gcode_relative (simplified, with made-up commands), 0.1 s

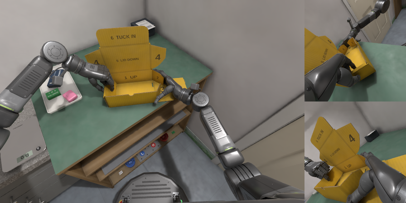R 515 -24 880, -1 98 -17, 99 4 14, 96, tips 15 -36 106, 21 130 107, 4 130 108, -13 131 104, -29 118 90. L 487 171 899, 1 -9 -100, -10 99 -9, 6, tips 15 -34 124, 15 -66 126, 6 -43 73, -10 -40 66, -22 -39 59. Base. Head -2 52. Camera 86 -15 1366, 58 -1 -82, -4 -100 -1

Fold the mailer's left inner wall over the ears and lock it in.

T1 M100 (little) 1.3 -0.2 0.3
T2 G91 G1 X0.0 Y0.4 Z-2.3 A0.0 B0.0 C0.0 S0.0
T2 M100 (thumb) 0.5 -2.8 -1.4
T2 M100 (index) 1.0 5.6 -1.4
T2 M100 (middle) 0.1 0.0 -1.5
T2 M100 (ring) 0.0 -0.1 -1.5
